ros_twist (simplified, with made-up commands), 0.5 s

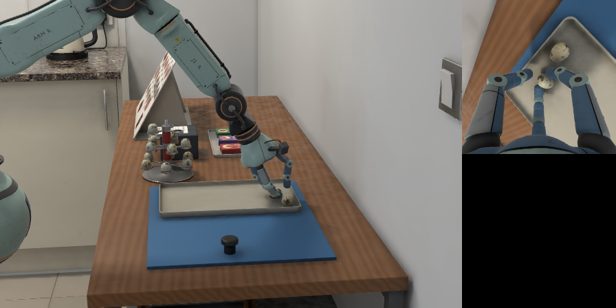R 625 -249 37, 44 -17 -88, -84 27 -47, 26, tips 0 -21 147, 19 10 147, -19 10 147. Base. Camera -391 -1524 637, 54 79 -30, 82 -57 -1

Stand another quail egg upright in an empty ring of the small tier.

twist: {linear: {x: 0.000, y: 0.000, z: 0.002}, angular: {x: 0.00, y: 0.00, z: 0.00}}
gripper: {position: 0.008}
thumb: {thumb_x: 0.000, thumb_y: 0.006, thumb_z: -0.003}
index: {index_x: -0.007, index_y: -0.005, index_z: -0.005}
middle: {middle_x: 0.006, middle_y: -0.004, middle_z: -0.005}
cmd_vel: {linear: {x: 0.000, y: 0.000}, angular: {z: 0.000}}
